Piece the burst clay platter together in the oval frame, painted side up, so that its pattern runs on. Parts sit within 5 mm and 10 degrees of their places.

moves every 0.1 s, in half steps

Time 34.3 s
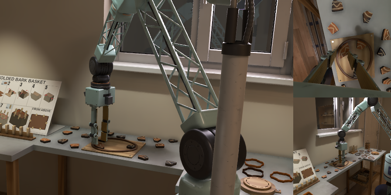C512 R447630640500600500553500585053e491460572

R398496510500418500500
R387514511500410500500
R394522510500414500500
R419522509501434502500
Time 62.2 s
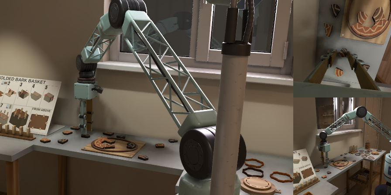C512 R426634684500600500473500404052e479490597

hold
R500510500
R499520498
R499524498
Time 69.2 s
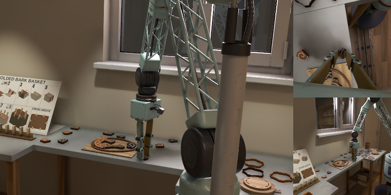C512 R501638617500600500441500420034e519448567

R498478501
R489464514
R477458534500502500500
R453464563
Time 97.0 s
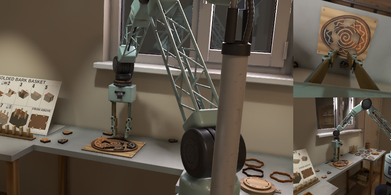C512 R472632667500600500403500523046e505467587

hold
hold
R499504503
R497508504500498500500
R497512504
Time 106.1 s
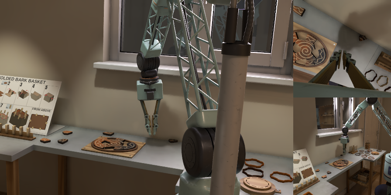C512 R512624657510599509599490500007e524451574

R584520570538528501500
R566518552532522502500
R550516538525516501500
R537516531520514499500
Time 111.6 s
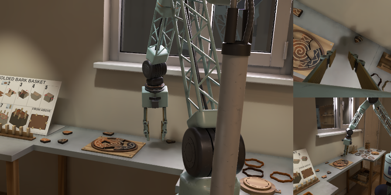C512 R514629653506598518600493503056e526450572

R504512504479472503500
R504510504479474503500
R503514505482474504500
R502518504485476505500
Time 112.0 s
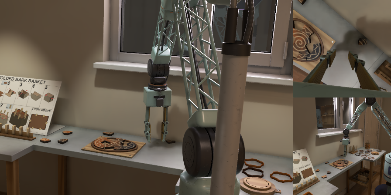C512 R515632654501600505597497523056e529454579

R504514503490484503500
hold
hold
hold
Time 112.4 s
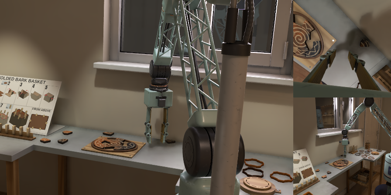C512 R515634655500600500595500530056e529457582

R498494501
R501486502500502500503
R510474511506510499500
R523468524512520496500
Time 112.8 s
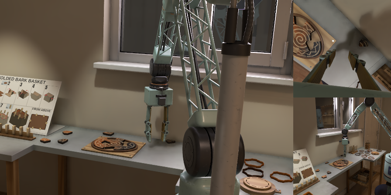C512 R516631656500600502596499527059e530455581

R537472540518534496500
R549486554525544497500
R552498555528546497500
R546506549526540498500
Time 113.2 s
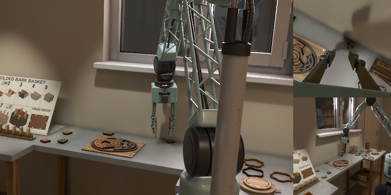C512 R525627665504599516600496499059e533453578

R539514543522534500500
R537516540522532500500
R534518537520530499500
R528522531518526500500
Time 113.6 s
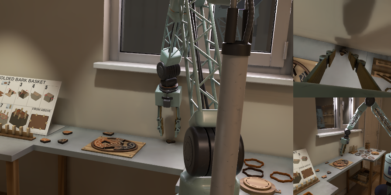C512 R533630673509596528597498475059e535454580

R520518522513516500500
hold
R501500502504502498500
R500500500
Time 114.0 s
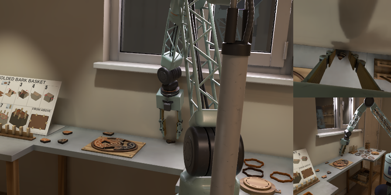C512 R535632676511594533595500468059e535456582

hold
hold
R500508500
R502520499500502500500
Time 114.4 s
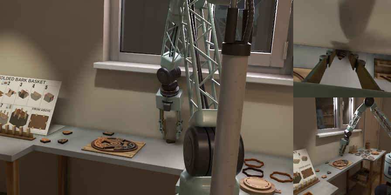C512 R535633676511594533595500468059e535456583

R502526499500504500500
R502524499
R500514500
R501510502500500500482
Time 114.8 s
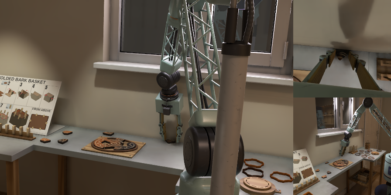C512 R536638676512594533594500466059e534459586

hold
hold
hold
hold
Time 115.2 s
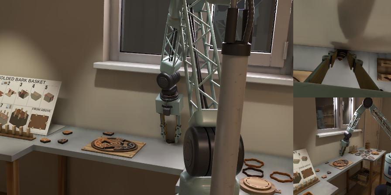C512 R536638676512594533594500466045e534459586

hold
hold
R500492500
R500484500
R496468496498508501500
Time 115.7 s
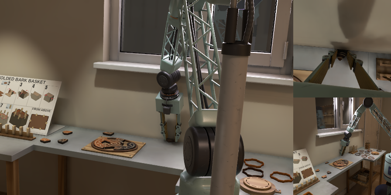C512 R536636676512594533594500466045e535458585

R488458490496518502500
R475458477494538505500
R463472465492560506500
R455488458491572504500
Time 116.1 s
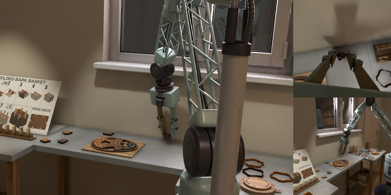C512 R531629672516595526582502443045e531454580

R451494455492578502500
R451502455495580498500
R451508455496580497500
R452518457499578494500
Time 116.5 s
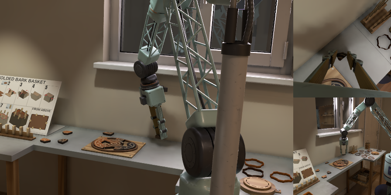C512 R520629661528596510533500406045e520457580

R454524456500576491500
R463526465500562491500
R476522474499542494500
R487514487499522498500
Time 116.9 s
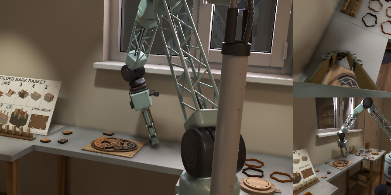C512 R513633655535594498494500400045e511463585

hold
R500500500501502502500
hold
hold
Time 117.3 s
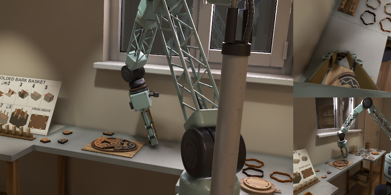C512 R513634654534594497492500400045e511464586

R501504502
R503508501
R503512501
R500514500
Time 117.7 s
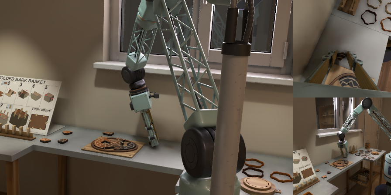C512 R513635655534594497492500400045e510464587

R500514500
R499512498
hold
R500504500500500500510
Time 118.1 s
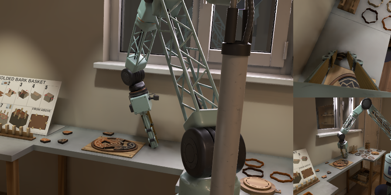C512 R513637655534594498492500400045e510466588

R500502500500500500506
hold
hold
hold
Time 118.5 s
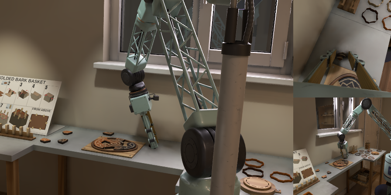C512 R513638655534594498492500400056e510466588

R500494500
R500486500
R500472500497494504510
R500462500495484509500
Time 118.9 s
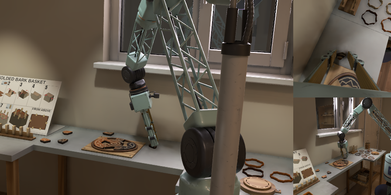C512 R513634655533594498495499400052e511464586

R500466500493472517504
R500480500491460522500
R501494502491454527500
R500500500493454526500
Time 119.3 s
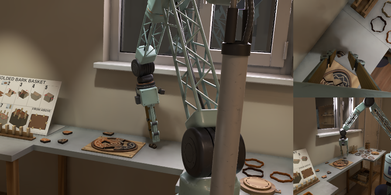C512 R513630655518598500524495403056e518458581

R500506500495456525500
R498514501496458524500
R501514502497466521500
R500516500498474519500
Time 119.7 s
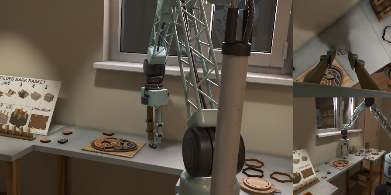C512 R513633655503600500550498414056e526457582

R500510500499486512500
R500504500500494504500
hold
hold
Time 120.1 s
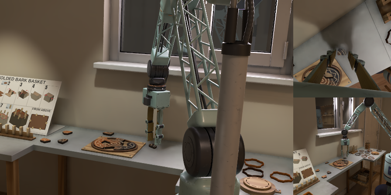C512 R513634655500600500554500416056e528457582

R500510500
R500518500500498500500
R500522500
R500516500
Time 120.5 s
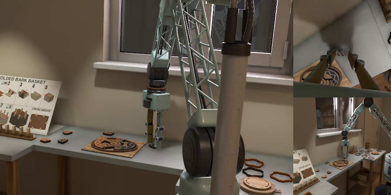C512 R513637655500600500555500417056e527458584

R500512500
R500506500500500500483
hold
R500500500
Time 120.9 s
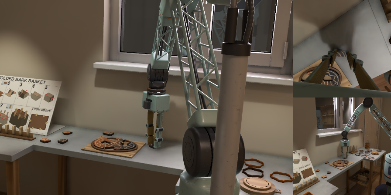C512 R513638655500600500555500417047e527459585

hold
R500500500
R500492500
R497480499
R482464495
